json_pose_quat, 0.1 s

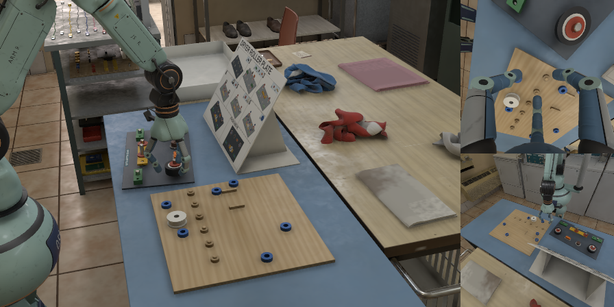R 415 112 954, 0 1 -100, 100 -4 0, 57, tips 0 -37 146, 32 18 146, -32 18 146. Base. Camera 260 -1212 1685, 20 86 -47, 97 -25 -4
{"arm": {"position": [0.415, 0.112, 0.954], "rotation": [0.003, -0.722, -0.692, -0.006], "gripper": 0.057, "thumb": [0.000, -0.037, 0.146], "index": [0.032, 0.018, 0.146], "middle": [-0.032, 0.018, 0.146]}, "base": [0.000, 0.000, 0.000]}

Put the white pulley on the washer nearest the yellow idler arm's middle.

{"arm": {"position": [0.407, 0.060, 0.952], "rotation": [0.001, -0.704, -0.710, -0.002], "gripper": 0.058, "thumb": [0.000, -0.036, 0.146], "index": [0.032, 0.019, 0.146]}}
